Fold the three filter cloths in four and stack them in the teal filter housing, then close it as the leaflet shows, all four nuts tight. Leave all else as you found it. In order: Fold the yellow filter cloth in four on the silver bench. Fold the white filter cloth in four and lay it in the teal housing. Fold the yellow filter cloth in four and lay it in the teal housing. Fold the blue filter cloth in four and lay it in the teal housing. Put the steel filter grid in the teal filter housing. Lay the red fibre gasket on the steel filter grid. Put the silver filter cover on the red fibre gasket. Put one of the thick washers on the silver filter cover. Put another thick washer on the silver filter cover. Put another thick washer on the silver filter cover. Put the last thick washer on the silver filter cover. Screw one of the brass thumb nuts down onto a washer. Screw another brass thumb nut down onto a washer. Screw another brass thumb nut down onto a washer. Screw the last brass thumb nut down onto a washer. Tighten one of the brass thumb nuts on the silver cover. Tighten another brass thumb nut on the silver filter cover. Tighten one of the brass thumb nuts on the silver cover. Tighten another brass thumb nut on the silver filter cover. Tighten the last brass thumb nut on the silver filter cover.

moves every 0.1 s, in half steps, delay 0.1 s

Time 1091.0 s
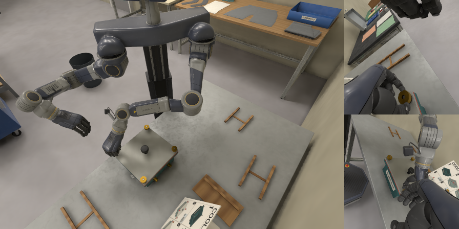C550 R382670376499600500600501494040t515519624i521574626m504574625r487575622l472576609e359647443 L418698359500600500563500578013t513474624i516436626m507456569r490458562l479459556e514643385

Lt496485498i504514497
Lt497484498i503514497
L502500502t499483498i502514496
Li500514496
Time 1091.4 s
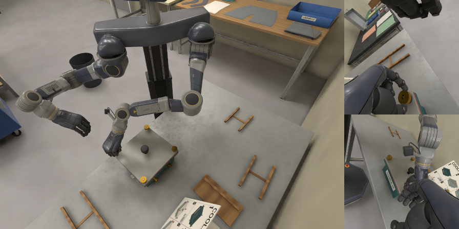C550 R382670376499600500600501494040t515519624i521574626m504574625r487575622l472576609e359647443 L418698359500600500563500578009t504471625i525439626m507456569r490458562l479459556e514643385

Lt497497500i503502500
Lt496500500i504499500
Lt496502500i504497500
Lt500504500i500495500
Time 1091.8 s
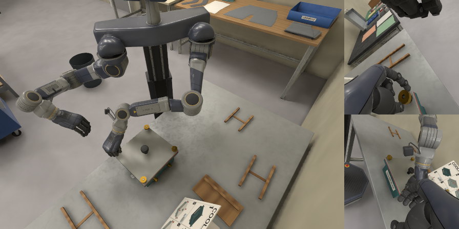C550 R382670376499600500600501494040t515519624i521574626m504574625r487575622l472576609e359647443 L418698359500600500563500578005t498468624i530441626m507456569r490458562l479459556e514643385

Lt507507500i494493500
Lt514509500i487492500
Lt515507500i485494500
Lt511501500i490500500
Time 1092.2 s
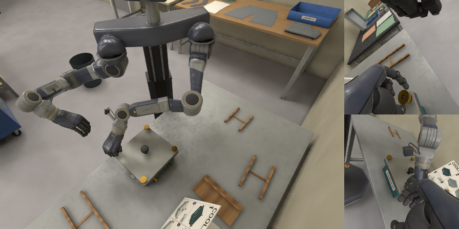C550 R382670376499600500600501494040t515519624i521574626m504574625r487575622l472576609e359647443 L418698359500600500563500578015t504474625i525434626m507456569r490458562l479459556e514643385

Lt505493499i496507499
Lt502487498i500513498
Lt501486497i501513497
Lt498488497i502513497
